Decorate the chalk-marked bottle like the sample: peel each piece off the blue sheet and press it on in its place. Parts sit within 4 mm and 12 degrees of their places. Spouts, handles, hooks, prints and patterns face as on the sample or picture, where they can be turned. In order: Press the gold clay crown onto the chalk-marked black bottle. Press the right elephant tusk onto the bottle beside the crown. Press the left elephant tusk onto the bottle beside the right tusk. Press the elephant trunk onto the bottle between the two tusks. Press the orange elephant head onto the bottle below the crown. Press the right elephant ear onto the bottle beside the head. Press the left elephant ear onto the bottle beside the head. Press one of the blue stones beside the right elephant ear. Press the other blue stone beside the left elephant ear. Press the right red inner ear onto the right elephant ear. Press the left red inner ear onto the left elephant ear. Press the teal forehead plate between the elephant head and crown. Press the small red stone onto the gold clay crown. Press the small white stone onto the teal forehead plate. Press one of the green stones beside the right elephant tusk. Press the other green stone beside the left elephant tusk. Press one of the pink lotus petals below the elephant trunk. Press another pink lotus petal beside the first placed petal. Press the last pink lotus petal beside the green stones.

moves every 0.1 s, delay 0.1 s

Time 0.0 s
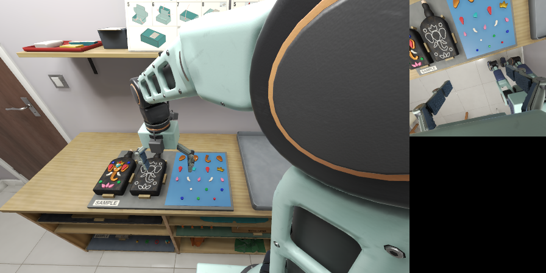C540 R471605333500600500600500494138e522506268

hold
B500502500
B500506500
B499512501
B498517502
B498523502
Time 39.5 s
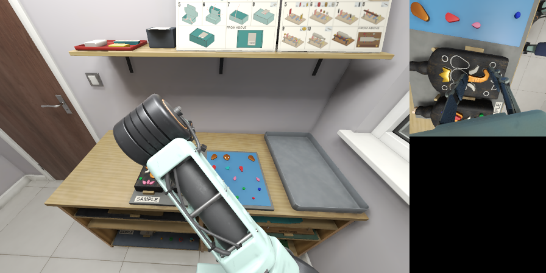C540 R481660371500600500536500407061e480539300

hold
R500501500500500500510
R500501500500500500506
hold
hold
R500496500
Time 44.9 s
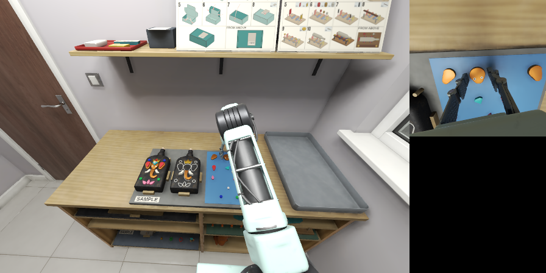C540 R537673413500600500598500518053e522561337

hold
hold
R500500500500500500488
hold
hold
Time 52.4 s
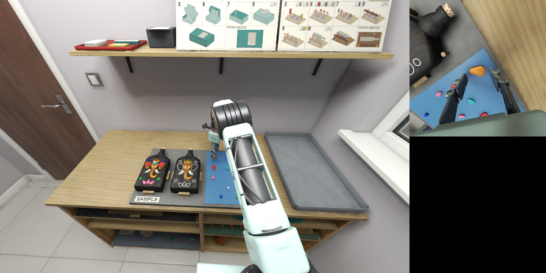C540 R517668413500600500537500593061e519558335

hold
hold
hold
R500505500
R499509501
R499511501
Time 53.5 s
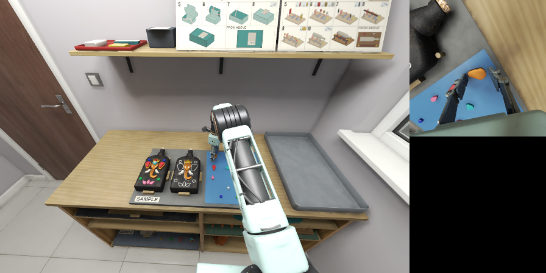C540 R517673413500600500537500593061e519561337

R500500500500500500497
R500498499499500500493
hold
R500499500
hold
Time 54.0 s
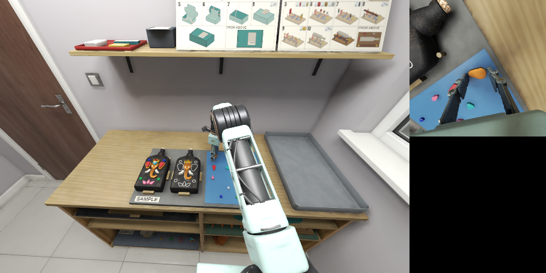C540 R517672413500600500537500593054e519560337

R500500500500500500488
hold
hold
hold
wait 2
R500495500500498500500
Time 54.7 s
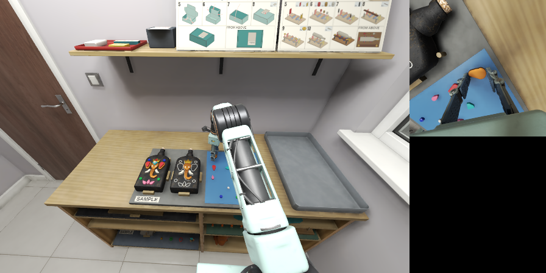C540 R517672413500600500537500593047e519560337

R499490500501496500500
R497482498501494500500
R494476494500492500500
R487471487499491500500
R481473480499491500500
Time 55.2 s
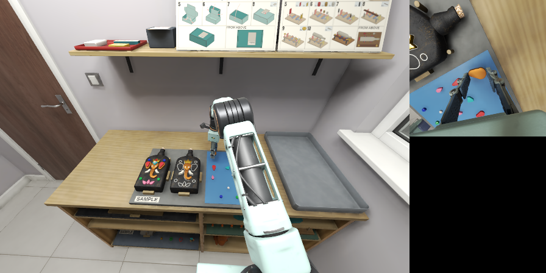C540 R515663411500600501527499596047e519555334

R476478475500491500500
R473483473500491500500
R472489471499490500500
R472493471499490500500
R471497470499491500500e486484482
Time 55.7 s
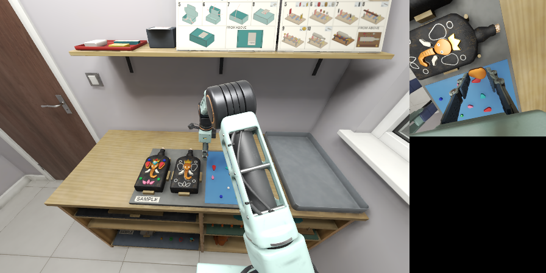C540 R502654397500600500509500600047e514540324

R472499471499491500500
R477503475499492500500
R483505482500494500500
R490506489500496500500
R495505495
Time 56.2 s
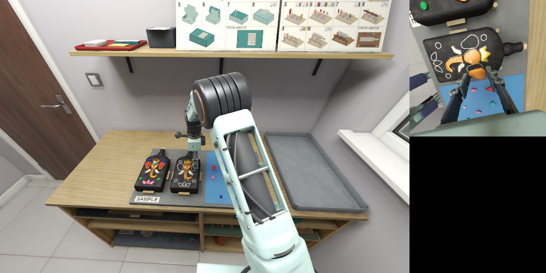C540 R489655384500600500495500600047e508534316

hold
hold
hold
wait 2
R500502500
R499504499
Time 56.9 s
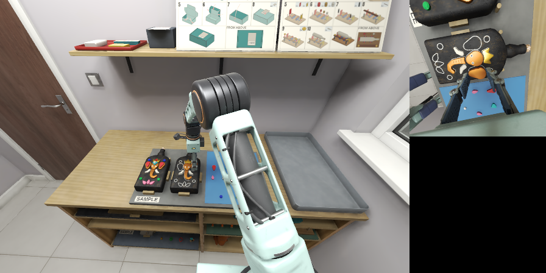C540 R489656383500600500494500600047e508534316

R499507499
R499509499
R500508500
R500505500
R500502500
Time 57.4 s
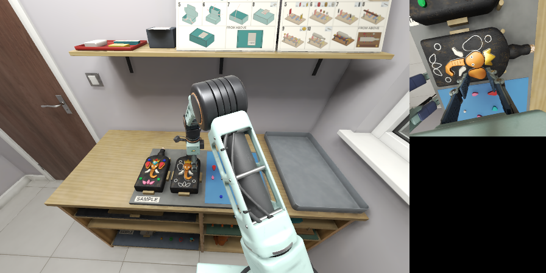C540 R488660383500600500494500600047e507536317

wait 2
R500501500500500500510
R500501500500500500506
R500501500
hold
R500497500
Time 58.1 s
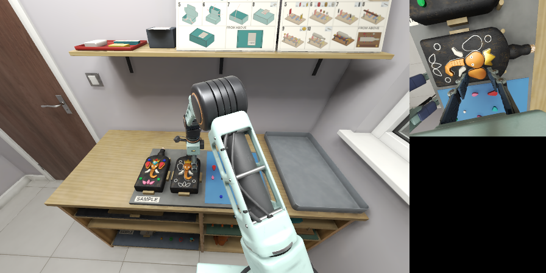C540 R488660383500600500494500600053e507536318

R500492500
R500491500500500500471
hold
R500499500
hold
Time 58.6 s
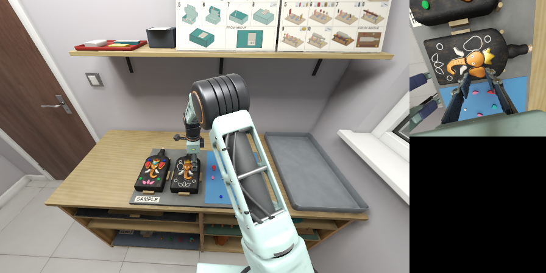C540 R488657383500600500494500600036e508535317

hold
hold
R500503500
R500506500
R500507500
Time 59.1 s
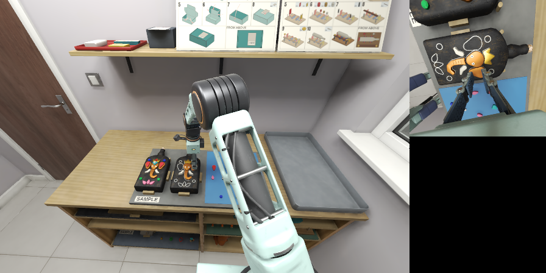C540 R488658383500600500494500600024e508535317

hold
hold
R500491499
R503480500
R517481506
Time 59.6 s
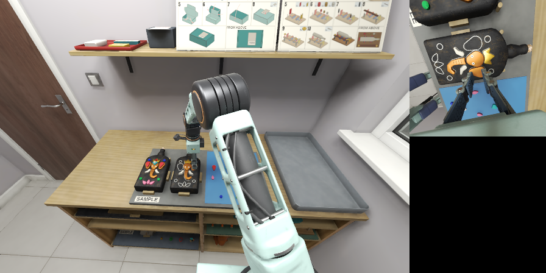C540 R488656383500600500494500600024e508534316

R533493511500499500536
R543502515e517501508
R546505515500498500500
R548506515500497500500
R549507515
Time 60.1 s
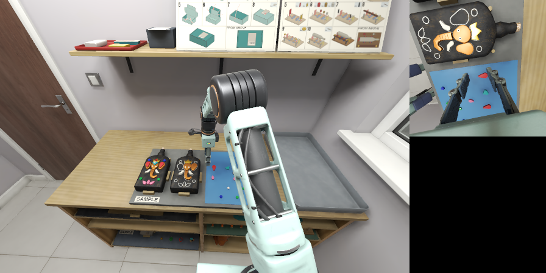C540 R508654390500600500492500600058e516533318

R548507515500498500500
R546507515501497500500
R547508515501497500500
R548508516
R548509515500498500500e521515512
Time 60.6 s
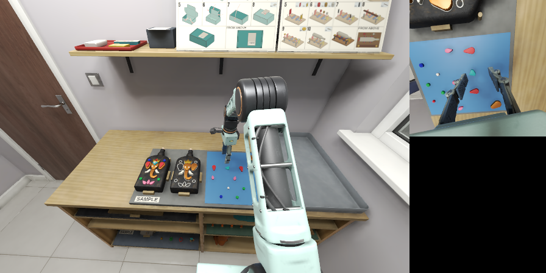C540 R534658398500600500487500599060e530538325

R547509515500497500500
R546510515501497499500
R546511515501498499500
R545511515501498500500
R543511513501498500500
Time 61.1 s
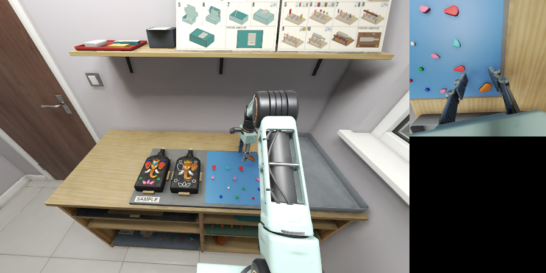C540 R558662405500600500483500599060e543548332

R535511510501498500500
R525510508500498500500
R515507505
R506505503
R502502501
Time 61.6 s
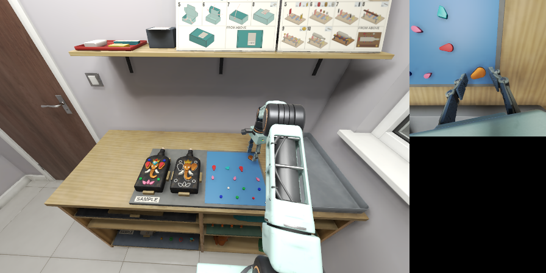C540 R575668410499600499479501598060e553558336

hold
hold
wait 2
R499504499
R499508498500501500500
R500510499
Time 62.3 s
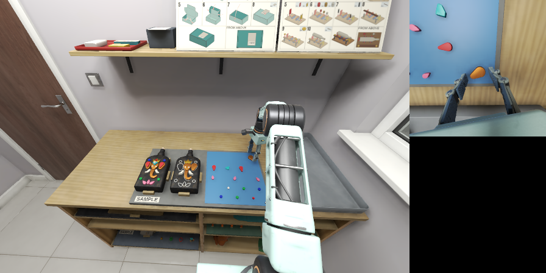C540 R575669410500600500479500598060e554559336

R500509500
R500508500
R500505500
hold
hold
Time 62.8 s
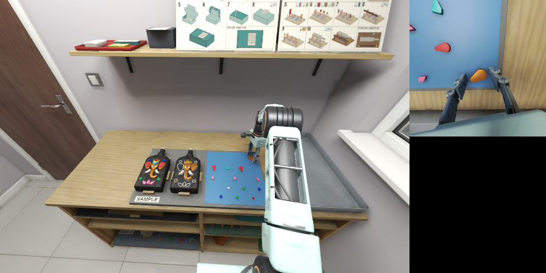C540 R575673410500600500480500598060e554561337

R500500500500500500497
R500498500500500500492
hold
hold
hold
R500500500500500500489
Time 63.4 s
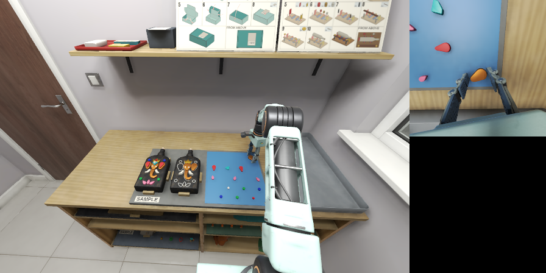C540 R575673410500600500480500598052e554560337

hold
hold
hold
hold
hold
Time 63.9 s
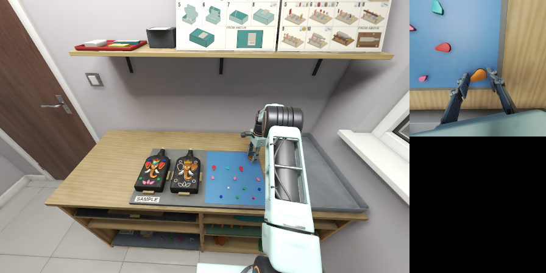C540 R575673410500600500480500598047e554560337

R499496500500501500500
R497491500
R488488498500502500500
R477488494500504500500
R465487491500504499500
R456487489500504499500e471477492
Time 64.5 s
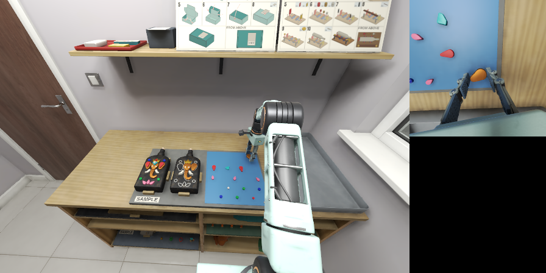C540 R571669409500600500483500599047e550555335

R452488488499504500500e469480492
R451489488499504500500
R451489488499504500500
R452490488499504500500
R451491488499504501500
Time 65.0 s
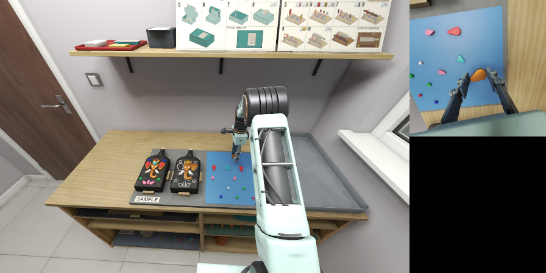C540 R544662403501600500492500600047e535544330

R451491488500504501500
R451492488500504500500
R451492488499504500500
R451493488499504500500
R451493488500504500500e473496489
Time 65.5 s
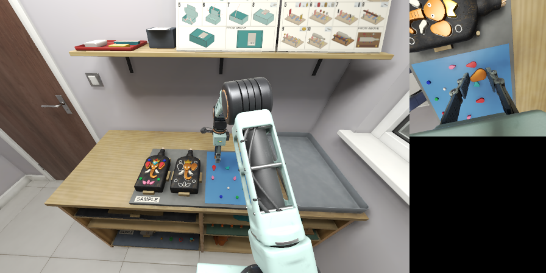C540 R517657396501600500500500600047e521538324

R451494488500504501500e473497489
R451495488499504501500e476499490
R451495488499504500500
R450497488500504500500
R452499489500504500500
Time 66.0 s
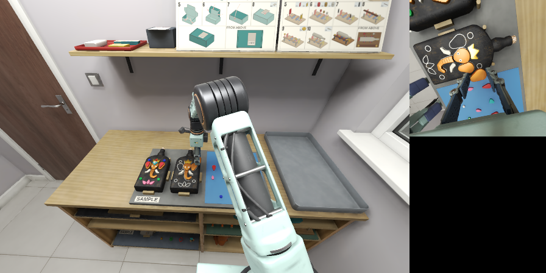C540 R490654390500600500508500600047e507537318

R455501489500503501500
R464503491500503501500
R475505493500503500500
R486506497
R495506499
